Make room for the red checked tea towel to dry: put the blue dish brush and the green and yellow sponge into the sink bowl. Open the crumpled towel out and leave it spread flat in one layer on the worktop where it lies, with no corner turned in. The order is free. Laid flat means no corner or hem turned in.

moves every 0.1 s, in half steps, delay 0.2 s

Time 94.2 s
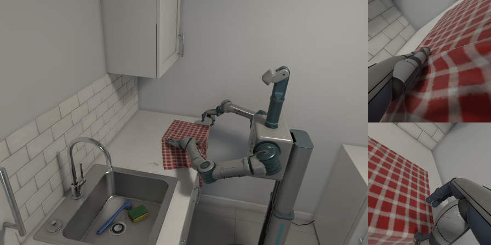C528 R553725685486598510420483558060t515510622i523585623m506585623r491532579l482532571e662701647 L499753625485596523553527420027t556396575i527359591m504350597r483357591l460380581e540702510

Rt538525497i502524493m500515500r499502510l500501502 Lm499505506
Rt554549483i502540482m499537495r494536536l495513521
Rt544567465i502543473m499553482r492584532l483550531
Rt508571455m498543480r493598506l476575515
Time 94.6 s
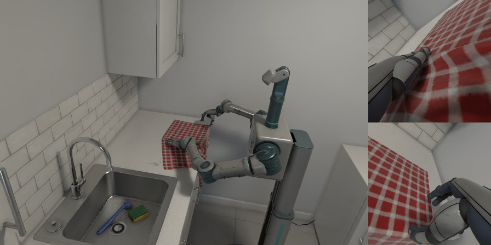C528 R553725685486598510420483558060t539522623i525601620m506594623r491533585l482533572e662701647 L499753625485596523553527420027t556396575i527359591m504350597r483357591l460380581e540702510

Rt487551466l482569494
Rt484525483i500506494m499510491l495543480
Ri500504496m500507492r500509492l501514489
Rt495502500r499507492l502505495
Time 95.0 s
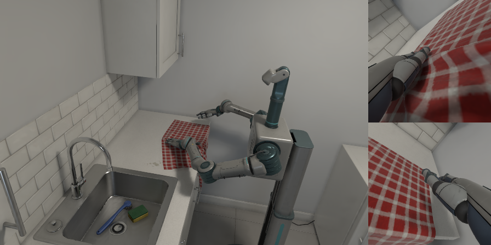C528 R553725685486598510420483558029t567595579i527636596m504642605r483628606l459602597e662701647 L499753625485596523553527420027t556396575i527359591m504350597r483357591l460380581e540702510

R486510501501498502500r499506494l501503497
R466524500502496503500l500504496
R446540500505492506500r500502498
R431552501506490508500 Lm499505505
